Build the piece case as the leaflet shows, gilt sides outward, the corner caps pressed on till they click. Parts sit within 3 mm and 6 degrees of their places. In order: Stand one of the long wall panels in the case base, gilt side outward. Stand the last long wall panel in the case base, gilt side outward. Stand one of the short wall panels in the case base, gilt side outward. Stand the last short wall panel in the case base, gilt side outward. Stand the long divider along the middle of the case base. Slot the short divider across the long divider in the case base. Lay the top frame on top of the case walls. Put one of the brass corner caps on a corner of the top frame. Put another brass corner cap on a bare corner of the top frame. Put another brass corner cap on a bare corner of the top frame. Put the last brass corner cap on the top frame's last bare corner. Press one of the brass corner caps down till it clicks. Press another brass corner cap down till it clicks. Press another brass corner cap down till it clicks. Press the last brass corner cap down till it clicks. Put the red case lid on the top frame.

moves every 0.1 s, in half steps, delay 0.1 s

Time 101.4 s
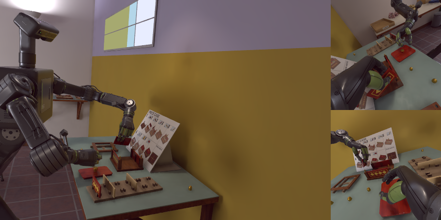C509 R419612548492553584597485519030t515525624i524570626m506570626r490540566l478539560e420570433 L445599602472595484465505594002t516460623i521438627m504446625r490459566l478461560e382545652

L493486501494518477500
L493494501494518477500
L494500499494518477500
L494508499495518478500
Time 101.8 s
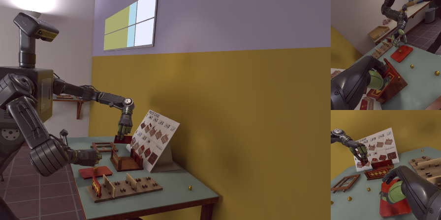C509 R419612548492553584597485519030t515525624i524570626m506570626r490540566l478539560e420570433 L444598602487598483480514597002t516460623i521438627m504446625r490459566l478461560e378546653

L494512499495518481500
L496510501494514484500
L497508500497508490500
hold
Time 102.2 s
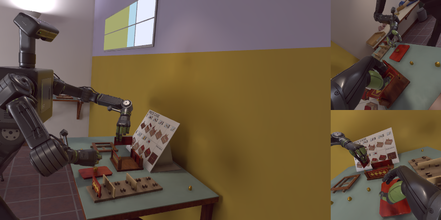C509 R419612548492553584597485519030t515525624i524570626m506570626r490540566l478539560e420570433 L444601603498598480494520598002t516460623i521438627m504446625r490459566l478461560e376548654

hold
hold
L496500498502502493500
L495502497505504488500
L495502497
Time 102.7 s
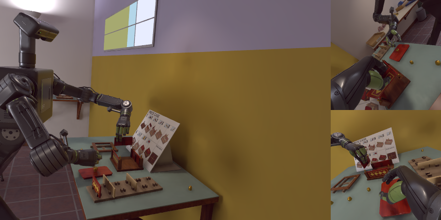C509 R419612548492553584597485519030t515525624i524570626m506570626r490540566l478539560e420570433 L444601603501598480496520598002t516460623i521438627m504446625r490459566l478461560e375548654

L499502498
L499508498
L499514498
L499516498
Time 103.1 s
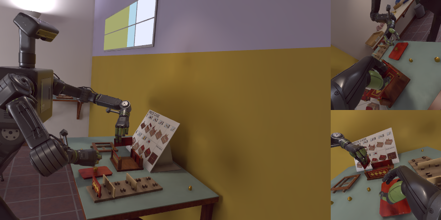C509 R419612548492553584597485519030t515525624i524570626m506570626r490540566l478539560e420570433 L444603603504598482498518598002t516460623i521438627m504446625r490459566l478461560e374549654

L500514500
L499510498
L499508498
L496506498
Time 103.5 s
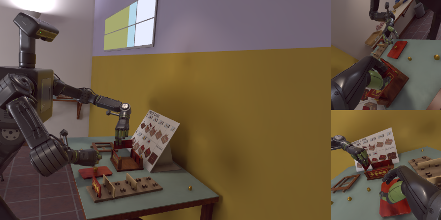C509 R419612548492553584597485519030t515525624i524570626m506570626r490540566l478539560e420570433 L444606603504598482498518598002t516460623i521438627m504446625r490459566l478461560e374550654

L495504497
L496504498
L499504498500500503500
L502502499498500507500
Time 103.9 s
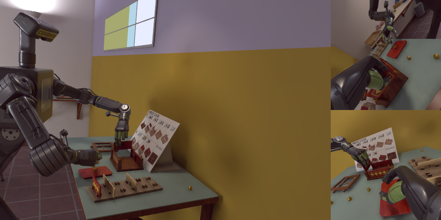C509 R419612548492553584597485519030t515525624i524570626m506570626r490540566l478539560e420570433 L444608603504598482498518598002t516460623i521438627m504446625r490459566l478461560e374551653

L503500500496500508500
hold
L502498499
L499498498500500500500
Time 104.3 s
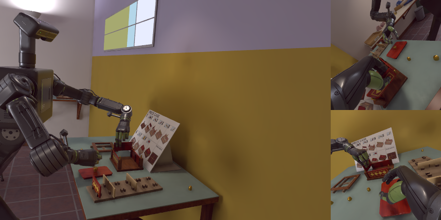C509 R419612548492553584597485519030t515525624i524570626m506570626r490540566l478539560e420570433 L444609603499598480497520598002t516460623i521438627m504446625r490459566l478461560e376552652

hold
hold
L499502498
L499510498e504498499
L499520498
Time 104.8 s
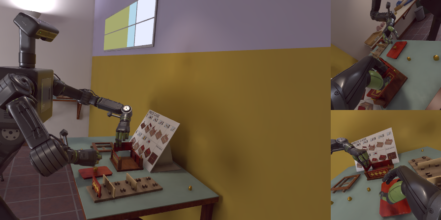C509 R419612548492553584597485519030t515525624i524570626m506570626r490540566l478539560e420570433 L444609603499598480497520598002t516460623i521438627m504446625r490459566l478461560e376552652

L499524498
L497528497
L497528497
L499524498
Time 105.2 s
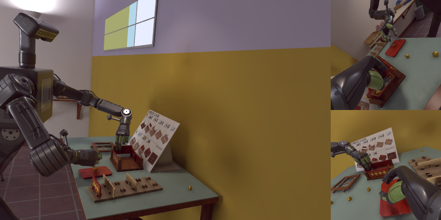C509 R419612548492553584597485519030t515525624i524570626m506570626r490540566l478539560e420570433 L444615603499598480497520598002t516460623i521438627m504446625r490459566l478461560e377554651

L497516500
L497510500
L499504498
hold
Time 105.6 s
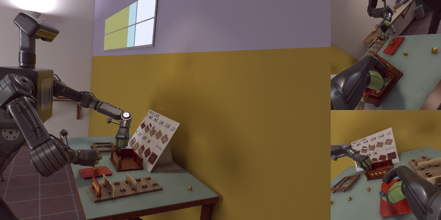C509 R419612548492553584597485519030t515525624i524570626m506570626r490540566l478539560e420570433 L444619603499598480497520598002t516460623i521438627m504446625r490459566l478461560e378556650

hold
R510494497502498499500 Lt499501501m500500501
R523490494500494497500e499484483 Lt500500501i500501500m500500501
R544484490499488496500e493478472 Lt500501500i500499500m500499500
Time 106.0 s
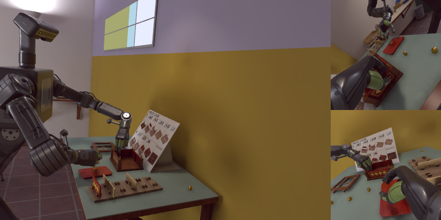C509 R419612548492553584597485519030t515525624i524570626m506570626r490540566l478539560e420569433 L444619603499598480497520598003t516460623i521438627m504446625r490459566l478461560e378556650

R562482487501484494500e489474465 Lt500502499i500496500m500497499
R581478482499482493500e487474466 L499492498t500505499i499494500m499495499
R591476478499480493500e488478473 L499482498t500509500i501495499m500491500
R597478479501480492500e492488484 L497468497t499508501i502499499m501492500
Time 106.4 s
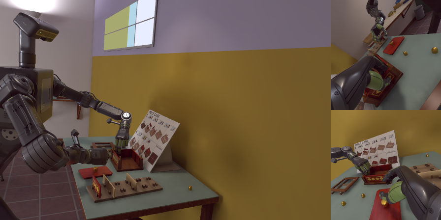C509 R433608545485554583594481530030t515525624i524570626m506570626r490540566l478539560e418564426 L444619603499598480497520598009t516463623i521435627m504442625r490459566l478461560e378556650

R597480479501482492500e500494497 L498456494502502499500m502495500
R597480479501482492500e511496507 L497448481502506496500t500503501
R597480479501480492500e518500519 L496444464502512493500i501501500
R596482480501480492500e524502529 L496450439503518487500
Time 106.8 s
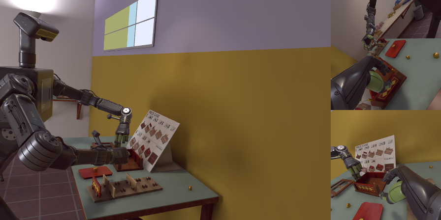C509 R455604540476555580587476543030t515525624i524570626m506570626r490540566l478539560e418562425 L444610601500598481499519598022t515471624i523433626m505435625r490459566l478461560e377552652

R596486480498482491500e530504540 L497458419503524482500m501499500
R594490482499482493500 L494470406502528480500
R594490482499480493500 L495476397501528479500
R584494482499482493500 L495482394501526479500e547506472
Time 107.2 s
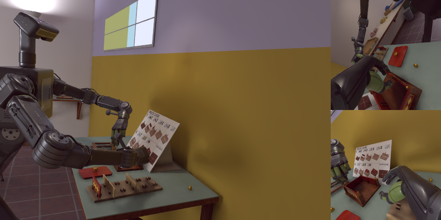C509 R476602536468557576578471555030t515525624i524570626m506570626r490540566l478539560e424563433 L444602585509598482518516597023t515472624i524434626m506434625r490459566l478461560e382551650

R569496486499484493500 L494486396499526480500e550506466
R548498489499488493500 L494488396497526481500e552510459
R528498493499494496500 L494490396497526481500e554512452
R512500495499498498500 L494494396496524483500e553514448
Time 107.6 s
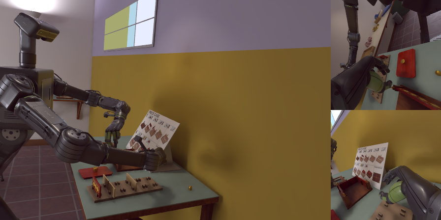C509 R492601533461559571569467565030t515525624i524570626m506570626r490540566l478539560e432563447 L443599561519596479539512591023t515472624i524434626m507434625r490459566l478461560e392552643

L494494396495524481500e552512444
L495496397493524482500
L496500399493526482500
L496504399493526482500
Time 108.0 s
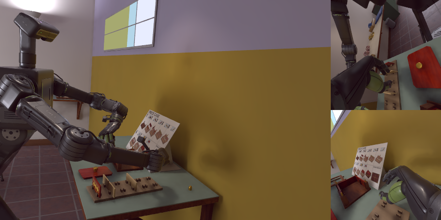C509 R494601532461559570568467566030t515525624i524570626m506570626r490540566l478539560e433562449 L443598541527592473555508583023t515472624i524434626m507434625r490459566l478461560e403555630

L496506399490526482500
L496508399489526483500e534520419
L496512402487528482500e528518422
L497520412487526482500
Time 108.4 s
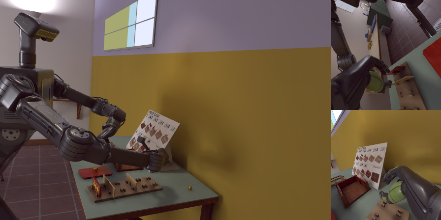C509 R494601532461560570568467566030t515525624i524570626m506570626r490540566l478539560e433562449 L443599515532586459573505568023t515472624i524434626m507434625r490459566l478461560e412559614

L497528424488524486500
L496530446491518489500
L495528465494512492500
L497520484496506495500
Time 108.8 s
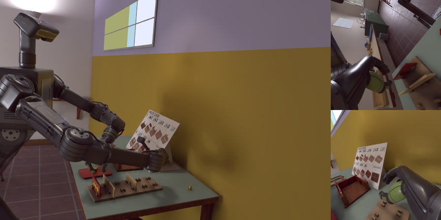C509 R494601532461559570568467566030t515525624i524570626m506570626r490540566l478539560e433562449 L443605497532578447585501553023t515472624i524434626m507434625r490459566l478461560e414565599

L497514497
L498506501499500498500
hold
hold
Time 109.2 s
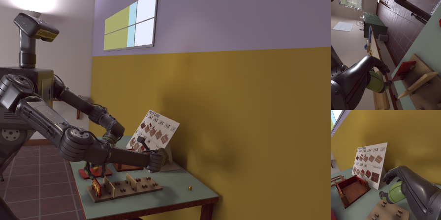C509 R494601532461560570568467566030t515525624i524570626m506570626r490540566l478539560e433562449 L442609495532577445586500551023t515472624i524434626m507434625r490459566l478461560e413567596

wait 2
R496496501 L498496504
L497496505
hold
R496498501
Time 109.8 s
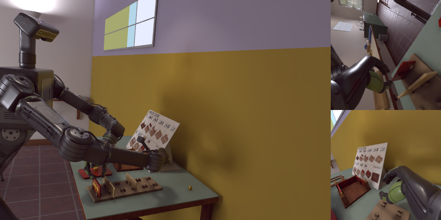C509 R494601532461559570568467566030t515525624i524570626m506570626r490540566l478539560e433562448 L443609495533577445586500551023t515472624i524434626m507434625r490459566l478461560e413567597

hold
hold
L500504500
L502512499
L502522496500498500500
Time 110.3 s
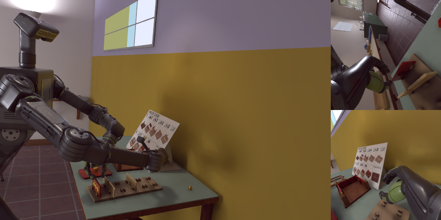C509 R493601532461560570568467566030t515525624i524570626m506570626r490540566l478539560e433562448 L443609495533577445586500551023t515472624i524434626m507434625r490459566l478461560e413568596

L502530496
L502532499500498500500
L500528500
L498520501
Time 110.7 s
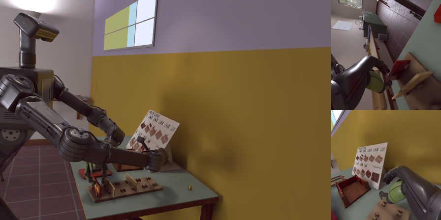C509 R493601532461560570568467566030t515525624i524570626m506570626r490540566l478539560e433562448 L444616494533577445586500552023t515472624i524434626m507434625r490459566l478461560e412571594

L498512501
Le502496499
hold
hold
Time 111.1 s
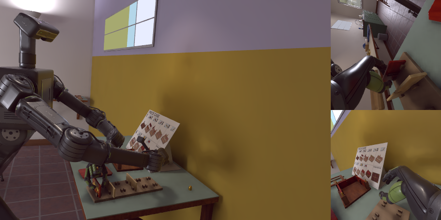C509 R493601532461560570568467566030t515525624i524570626m506570626r490540566l478539560e433562448 L444619494533577445585500552023t515472624i524434626m507434625r490459566l478461560e411572593

L497498503
Lt500493500i497506500m497507501
Lt501489500i498506500m497506501
Li499506500m498506501
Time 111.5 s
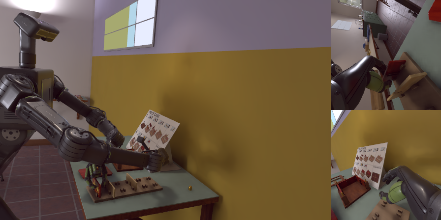C509 R493601532461560570568467566030t515525624i524570626m506570626r490540566l478539560e433562448 L444619494533577445585500552016t515469624i522437626m505437626r490459566l478461560e411572593

Li500506500m500507499
Lt500498500i499506499
Li499504499
Lt499497500i499504499m500504499
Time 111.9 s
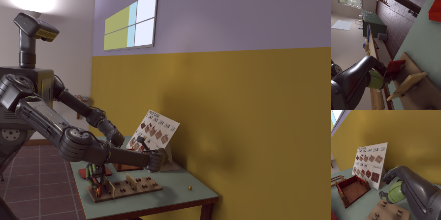C509 R493601532461559570568467566030t515525624i524570626m506570626r490540566l478539560e433562448 L444619494533577445585500552004t516463625i521444626m504444626r490459566l478461560e411571593

Lt499495499i500506499m500505499
Lt499493498m500505499
Lt499491497i500506498m501505498
Lt499489496i500506498m501504498
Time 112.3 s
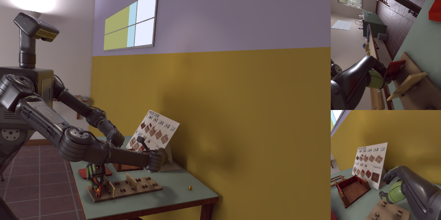C509 R493601532461560570568467566030t515525624i524570626m506570626r490540566l478539560e433562448 L444619494533577445585500552002t516463625i521446626m504446626r490459566l478461560e411571593

Lt498488495m501503497
hold
hold
L498496501
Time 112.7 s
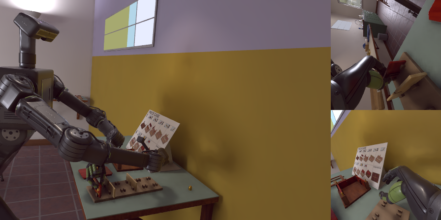C509 R493601532461560570568467566030t515525624i524570626m506570626r490540566l478539560e433562448 L444619494533577445585500552001t515462624i522445626m505445625r490459566l478461560e411572593

L498492501
hold
L497492503
L497490503
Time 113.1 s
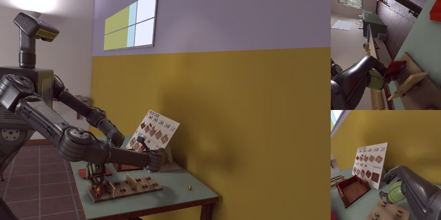C509 R493601532461560570568467566030t515525624i524570626m506570626r490540566l478539560e433562448 L444618494533577445585500552001t515462624i522445626m505445625r490459566l478461560e412571593

L498484501
L498472501
L497460503
L499450508500494500500
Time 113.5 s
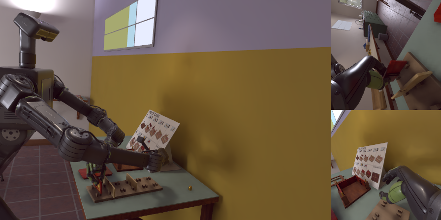C509 R493601532461559570568467566030t515525624i524570626m506570626r490540566l478539560e433562448 L444614494533577445585500552001t515462624i522445626m505445625r490459566l478461560e412570594

L503442519500488500500
L508444535500478500500
L512452552500468500500e497470565
L516464570500460500500
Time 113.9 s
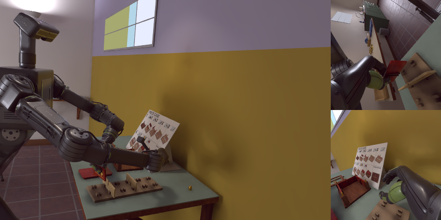C509 R493601532461559570568467566030t515525624i524570626m506570626r490540566l478539560e433562448 L446603499540577450578500563001t515462624i522445626m505445625r490459566l478461560e414565601

L522476583500454500500
L525482589499450498500
L527482592500450500500
L528484593500452500500
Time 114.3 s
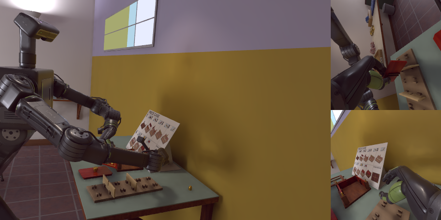C509 R493601532461560570568467566030t515525624i524570626m506570626r490540566l478539560e433562448 L451598516554577465555500583001t515462624i522445626m505445625r490459566l478461560e409560619

L530484595500452500500
L530486595498452501500
L531488597500450500500
L531490597500450500500
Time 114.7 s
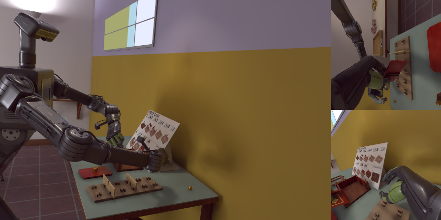C509 R493601532461560570568467566030t515525624i524570626m506570626r490540566l478539560e433562448 L460595540563577489517500599001t515462624i522445626m505445625r490459566l478461560e400558633

L530492592500450500500
L529494588500450500500
L527500579500452500500
L523508565502460499500
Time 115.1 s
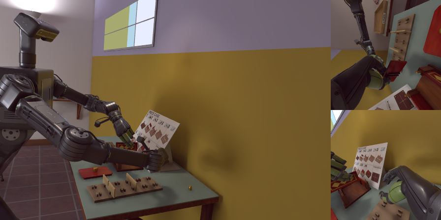C509 R493601532461560570568467566030t515525624i524570626m506570626r490540566l478539560e433562448 L467594561563577513479501598001t515462624i522445626m505445625r490459566l478461560e391559640

L517514548502468499500
L509520529500480500500
L503524513500490500500
L501520504
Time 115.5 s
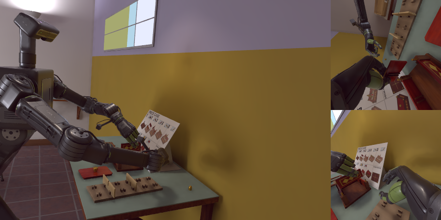C509 R493601532461560570568467566030t515525624i524570626m506570626r490540566l478539560e433562448 L470598571559577525460500592001t515462624i522445626m505445625r490459566l478461560e387563641

L497512500
L497504500
hold
hold
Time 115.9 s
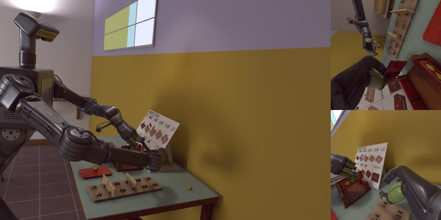C509 R493601532461560570568467566030t515525624i524570626m506570626r490540566l478539560e433562448 L470600571559577526459500591001t515462624i522445626m505445625r490459566l478461560e387565641

hold
hold
L499498498
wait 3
L499498498497500503500
L500498500491500505500
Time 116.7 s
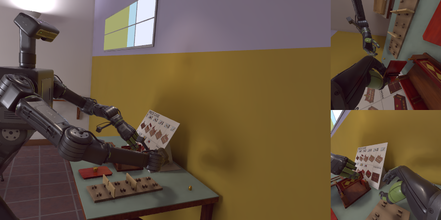C509 R493601532461560570568467566030t515525624i524570626m506570626r490540566l478539560e433562448 L470600571559577526459500591001t515462624i522445626m505445625r490459566l478461560e387565640

L501498502490500506500
L500500503490502506500
L501500502490502506500
L501500502491500505500
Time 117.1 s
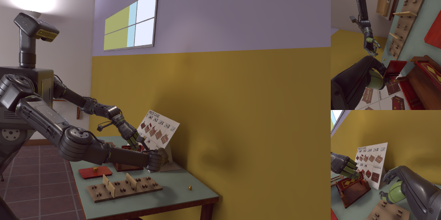C509 R493601532461560570568467566030t515525624i524570626m506570626r490540566l478539560e433562448 L471601571555581520460505591001t515462624i522445626m505445625r490459566l478461560e386564641

L498500501494500502500
L498502501
L497508500
L496514498
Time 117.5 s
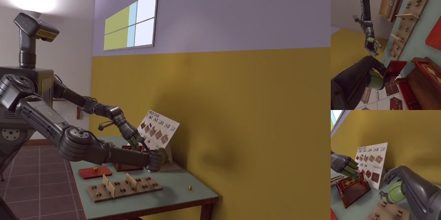C509 R493601532461560570568467566030t515525624i524570626m506570626r490540566l478539560e433562448 L471601571553583516460508591001t515462624i522445626m505445625r490459566l478461560e386563642

L496516498
L497514500
L497512500
L496510498
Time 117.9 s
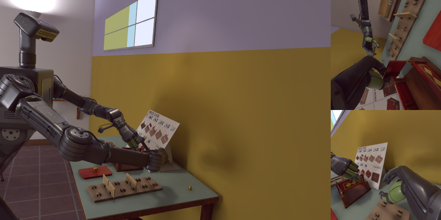C509 R493601532461560570568467566030t515525624i524570626m506570626r490540566l478539560e433562448 L471605571554583516460508591001t514462624i522445626m505445625r490459566l478461560e385565641

L499506498
L501504502
L500504503500500497500
L497506500502500496500
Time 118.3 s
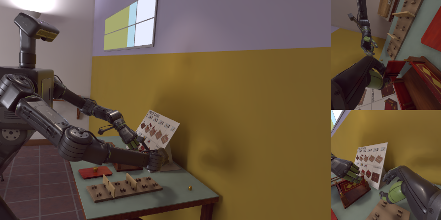C509 R493601532461560570568467566030t515525624i524570626m506570626r490540566l478539560e433562448 L471607571553583516460508591001t514462624i522445626m505445625r490459566l478461560e385566641

L496504498503500495500
L493502498504500492500
L493500498
hold
